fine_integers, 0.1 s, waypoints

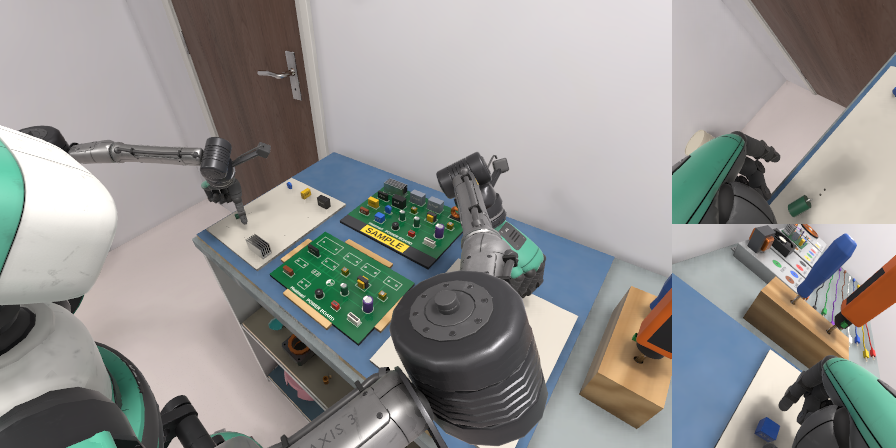R 671 -269 59, 0 0 -100, 0 -100 0, 21, tips 15 21 124, 15 71 125, 7 44 74, -10 40 66, -21 39 59. L 501 343 53, 0 0 -100, -27 -96 0, 71, tips 15 12 123, 15 -105 124, 6 -44 74, -9 -40 66, -21 -39 60. Base. Camera 219 -349 551, 51 57 -64, 69 -72 -10
67070,-26913,5948,31386,21,25,2118,1519,2132,12431,1529,7137,12547,670,4362,7402,-983,3991,6586,-2122,3922,5939,50147,34349,5344,31103,-4276,29,7135,1543,1184,12300,1535,-10520,12380,599,-4382,7411,-948,-4014,6594,-2125,-3946,5970,0,0,0

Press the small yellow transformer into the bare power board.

67051,-26914,5953,31365,56,76,2216,1475,2134,12475,1522,7127,12548,666,4355,7316,-988,4019,6544,-2074,3926,5896,50147,34348,5344,31133,-4138,-2,5383,1543,-216,12400,1535,-9020,12480,652,-4301,7365,-948,-4014,6602,-2111,-3948,5979,46,-29,6
